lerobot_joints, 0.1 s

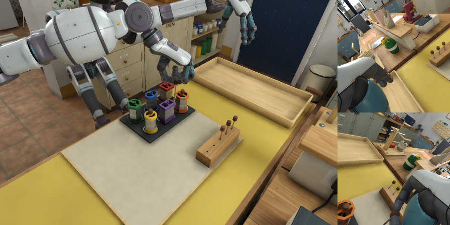R joints 143 45 -82 111 86 -70 34, 726 -48 217, 5 2 -100, 81 59 5, 2, tips 24 41 132, 27 71 135, 9 56 79. L joints 149 67 -76 114 86 -91 44, 674 323 296, 0 0 -100, -100 4 0, 119, tips 21 14 152, 30 -130 154, 6 -130 154. Torso joints 268. Camera 1202 -523 651, -56 52 -64, 66 75 4
{"right_j1.pos": 142.8, "right_j2.pos": 44.7, "right_j3.pos": -82.2, "right_j4.pos": 110.8, "right_j5.pos": 85.7, "right_j6.pos": -70.4, "right_j7.pos": 33.9, "right_grip.pos": 2, "right_thumb_x.pos": 23.7, "right_thumb_y.pos": 41.0, "right_thumb_z.pos": 132.5, "right_index_x.pos": 27.1, "right_index_y.pos": 70.9, "right_index_z.pos": 135.1, "right_middle_x.pos": 9.0, "right_middle_y.pos": 55.9, "right_middle_z.pos": 78.8, "left_j1.pos": 149.0, "left_j2.pos": 67.2, "left_j3.pos": -76.4, "left_j4.pos": 113.6, "left_j5.pos": 85.7, "left_j6.pos": -91.1, "left_j7.pos": 43.7, "left_grip.pos": 100, "left_thumb_x.pos": 21.5, "left_thumb_y.pos": 13.6, "left_thumb_z.pos": 151.9, "left_index_x.pos": 29.9, "left_index_y.pos": -129.6, "left_index_z.pos": 153.6, "left_middle_x.pos": 5.8, "left_middle_y.pos": -130.1, "left_middle_z.pos": 154.5, "t1.pos": 267.8}

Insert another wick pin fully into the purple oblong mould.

{"right_j1.pos": 143.6, "right_j2.pos": 46.6, "right_j3.pos": -82.3, "right_j4.pos": 115.5, "right_j5.pos": 86.3, "right_j6.pos": -70.9, "right_j7.pos": 36.8, "right_grip.pos": 0, "right_thumb_x.pos": 25.1, "right_thumb_y.pos": 50.3, "right_thumb_z.pos": 129.1, "right_index_x.pos": 29.0, "right_index_y.pos": 62.6, "right_index_z.pos": 130.4, "right_middle_x.pos": 9.0, "right_middle_y.pos": 56.2, "right_middle_z.pos": 78.8, "left_j1.pos": 148.9, "left_j2.pos": 67.2, "left_j3.pos": -76.5, "left_j4.pos": 113.6, "left_j5.pos": 85.6, "left_j6.pos": -91.1, "left_j7.pos": 43.7, "left_grip.pos": 100, "left_thumb_x.pos": 21.5, "left_thumb_y.pos": 13.6, "left_thumb_z.pos": 151.9, "left_index_x.pos": 29.9, "left_index_y.pos": -129.6, "left_index_z.pos": 153.6, "left_middle_x.pos": 5.8, "left_middle_y.pos": -130.1, "left_middle_z.pos": 154.5, "t1.pos": 268.2}
